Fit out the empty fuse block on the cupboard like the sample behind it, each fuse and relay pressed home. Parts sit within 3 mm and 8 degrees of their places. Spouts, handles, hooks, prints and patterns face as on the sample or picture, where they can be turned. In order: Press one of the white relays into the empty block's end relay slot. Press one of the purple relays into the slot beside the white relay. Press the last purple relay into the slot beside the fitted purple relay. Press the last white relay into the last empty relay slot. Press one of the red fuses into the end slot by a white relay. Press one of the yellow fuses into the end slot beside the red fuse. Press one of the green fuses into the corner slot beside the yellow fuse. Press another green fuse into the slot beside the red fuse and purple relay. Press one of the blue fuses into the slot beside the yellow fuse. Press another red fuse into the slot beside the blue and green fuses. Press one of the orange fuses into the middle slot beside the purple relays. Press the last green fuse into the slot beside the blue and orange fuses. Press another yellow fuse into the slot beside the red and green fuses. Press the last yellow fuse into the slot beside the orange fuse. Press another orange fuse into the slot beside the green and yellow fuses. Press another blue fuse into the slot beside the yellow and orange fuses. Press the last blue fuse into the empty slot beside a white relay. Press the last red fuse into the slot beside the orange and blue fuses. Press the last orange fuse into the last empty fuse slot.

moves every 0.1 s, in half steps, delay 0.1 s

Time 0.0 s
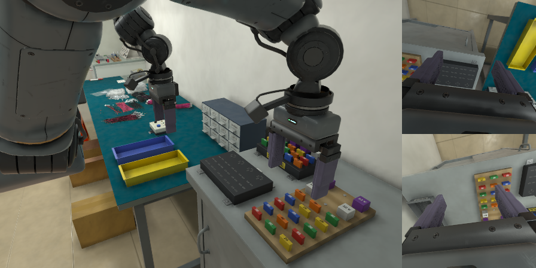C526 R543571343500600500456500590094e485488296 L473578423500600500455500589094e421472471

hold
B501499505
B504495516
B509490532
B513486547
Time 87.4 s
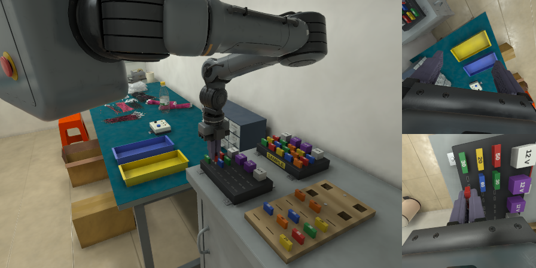C526 R510620441500600499590500544009e554519393 L440538475500600500403500523094e368448492

R499522504
R502512500
hold
hold
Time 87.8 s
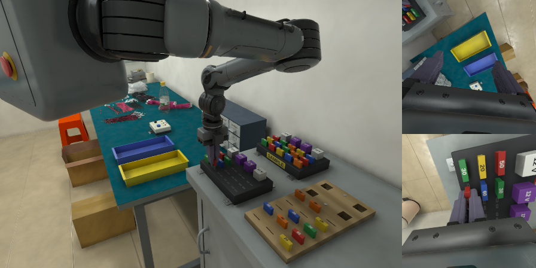C526 R510623442500600500590500544009e553521393 L440538475500600500403500523094e368448492

hold
R500502500
R500504500
R500508498
R500512498
R500518500
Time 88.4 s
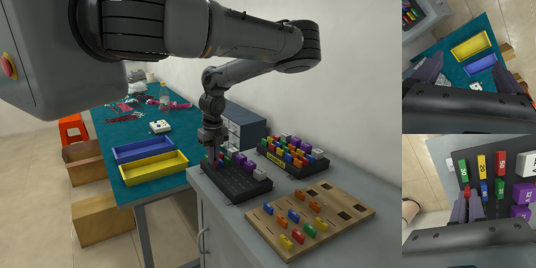C526 R510624442500600500590500544009e553522393 L440538475500600500403500523094e368448492

R500524500
R500528500
R500526500e497510503
R500526498e497508503
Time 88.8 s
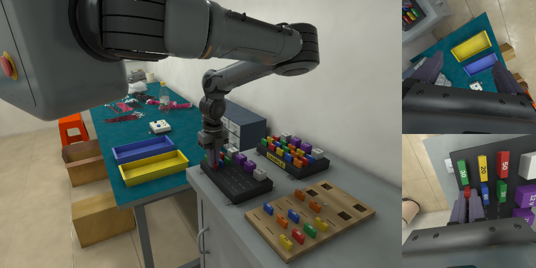C526 R510627442500600500590500544009e552523394 L440538475500600500403500523094e368448492

R500518498
R500508498
R500502498
R500500498
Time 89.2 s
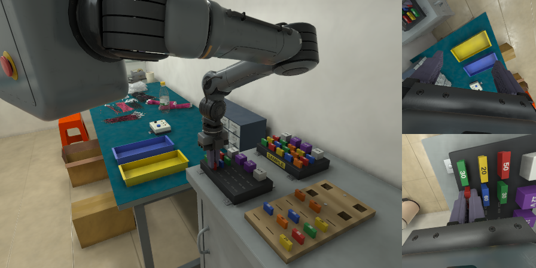C526 R510627442500600500590500544009e552523394 L440538475500600500403500523094e368448492

hold
hold
R500498500500500500510
R500498500500500500509
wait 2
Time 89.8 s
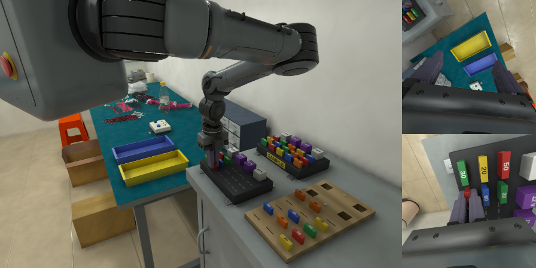C526 R510627442500600500590500544014e552523394 L440538475500600500403500523094e368448492

hold
hold
hold
R500490500
R501478498
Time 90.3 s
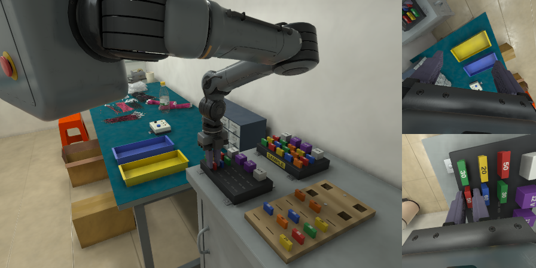C526 R510627442500600500590500544018e552523394 L440538475500600500403500523094e368448492

R511464493
R521458487
R547466474
R568480459
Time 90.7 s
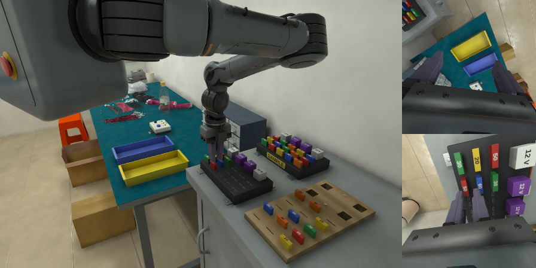C526 R515618439500600500590500544018e556517388 L439538475500600500403500523094e368448492

R581492450
R584502449
R588504448
R588504448e517482424
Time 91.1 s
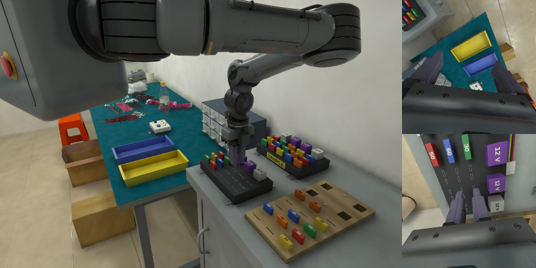C526 R531618429500600500590500544018e561515374 L440538475500600500403500523094e368448492

R586504448
R586504448
R586504448
R586504448
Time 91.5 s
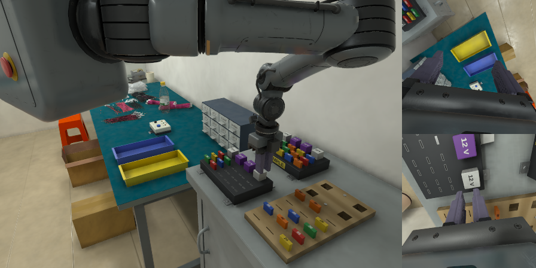C526 R553619416500600500590500544018e564511354 L440538475500600500403500523094e368448492

R586506448
R583512451
R568526459
R548540470
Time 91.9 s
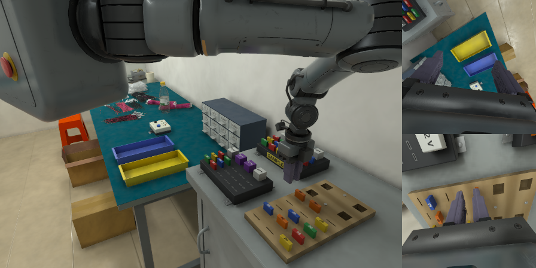C526 R571622406500600500590500544018e564512345 L440538475500600500403500523094e368448492

R525546484e500512508
R509546496
R500534502
R498520500
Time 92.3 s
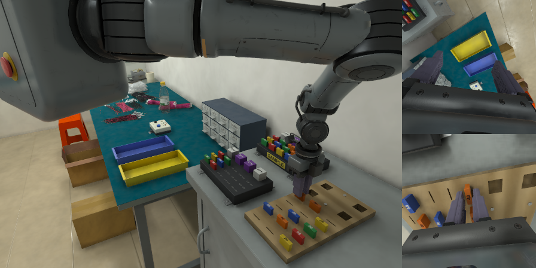C526 R574631404500600500590500544018e564515347 L440538475500600500403500523094e368448492

R500508500
hold
hold
R500500500500500500482
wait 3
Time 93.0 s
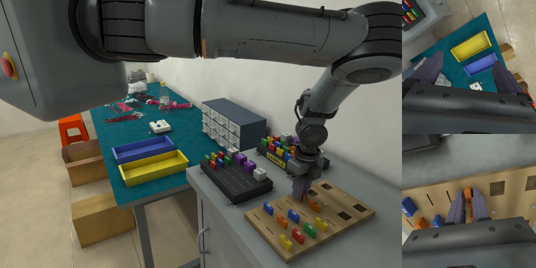C526 R574632404500600500590500544018e564515348 L440538475500600500403500523094e368448492

hold
hold
R500498500
R500488500
